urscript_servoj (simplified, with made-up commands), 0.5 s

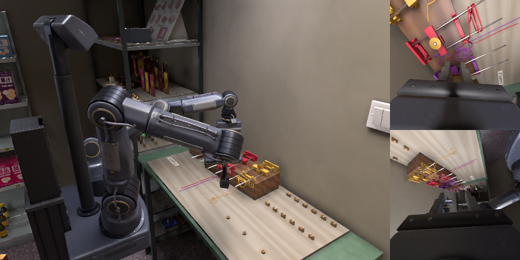R joints 27 -4 -10 101 35 83 -109, 368 -318 1081, 37 70 -62, -89 46 -1, 50. L joints -22 72 29 21 -44 100 93, 623 -37 969, 0 0 -100, -88 47 0, 24. Torso joints 451. Base. Camera -108 -977 1522, 47 80 -37, 86 -51 -2
right: servoj([0.4785, -0.0669, -0.1827, 1.7619, 0.6042, 1.4490, -1.9094])
right: rq_move(140)
left: servoj([-0.3899, 1.2595, 0.4995, 0.3683, -0.7723, 1.7419, 1.6166])
left: rq_move(199)
set_torso([0.451])
set_base([0.000, 0.000, 0.0000])

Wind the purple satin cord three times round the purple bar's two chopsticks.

right: servoj([0.4789, -0.0689, -0.1833, 1.7631, 0.6040, 1.4499, -1.9103])
left: servoj([-0.3880, 1.2534, 0.5001, 0.3799, -0.7725, 1.7371, 1.6201])
set_base([0.054, 0.000, 0.0000])
